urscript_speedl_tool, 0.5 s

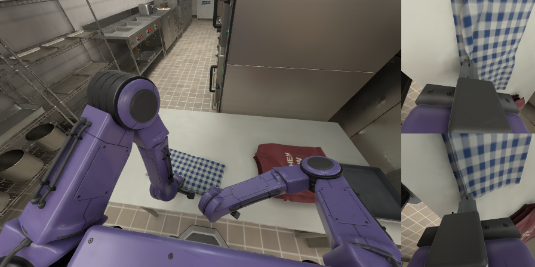R 65 668 179, 12 92 38, 29 -40 87, 2. L -100 669 233, 13 92 38, 53 -39 76, 2. Base. Head 8 50. Camera 691, 0 77 64, 100 0 0

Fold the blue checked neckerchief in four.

speedl(in_tool([-0.001, -0.002, 0.000, 0.08, -0.01, 0.00]), a=5) # right
rq_move(174) # right
speedl(in_tool([0.000, -0.001, 0.000, 0.08, -0.01, -0.02]), a=5) # left
rq_move(174) # left
set_base([0.000, 0.000, 0.000])
set_head([0.00, 0.00])
